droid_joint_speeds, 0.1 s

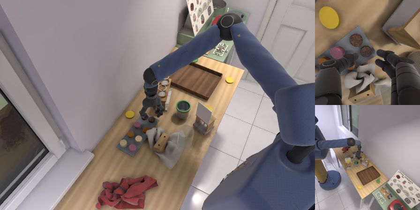R joints 105 11 -126 95 -56 12 -85, 769 19 69, -1 0 -100, -21 -98 0, 47, tips 0 -36 177, 15 34 178, -15 34 178. Torso joints 789. Base. Camera 27 481 1294, 51 -34 -79, -56 -83 0

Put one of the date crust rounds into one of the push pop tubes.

[-0.03, -0.01, -0.03, -0.02, 0.03, 0.00, -0.05, 0.69, 0.000, 0.000, 0.000, 0.000, 0.000, 0.000, 0.000, 0.000, 0.000, 0.008, 0.000, 0.000, 0.00]
